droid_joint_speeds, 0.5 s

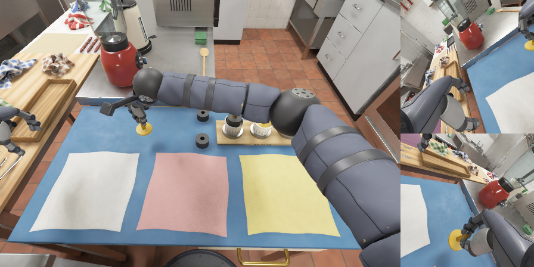R joints 78 -3 -85 76 52 -63 44, 542 193 976, 0 0 -100, 76 65 0, 6, tips 15 33 125, 23 55 125, 7 54 125, -10 42 57, -22 41 52. L joints 75 101 -80 119 73 -51 29, 433 471 1022, 0 0 -100, -100 -8 0, 66, tips 15 -6 125, 23 -87 125, 6 -88 126, -10 -40 66, -22 -39 60. Torso joints 732. Base. Head 0 52. Camera 126 1 1437, 62 0 -79, 0 -100 0

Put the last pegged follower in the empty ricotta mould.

[0.12, 0.43, 0.06, 0.51, 0.04, -0.23, 0.23, 1.00, 0.000, 0.007, -0.002, 0.000, 0.000, 0.000, 0.000, -0.004, -0.001, -0.002, 0.002, -0.001, -0.001, 0.002, -0.002, 0.00, 0.00, 0.00, 0.00, 0.00, 0.00, 0.00, 0.31, 0.000, 0.000, 0.000, 0.000, 0.000, 0.000, 0.000, 0.000, 0.000, 0.000, 0.000, 0.000, 0.000, 0.000, 0.000, -0.002, 0.000, 0.000, 0.000, 0.00, 0.00]
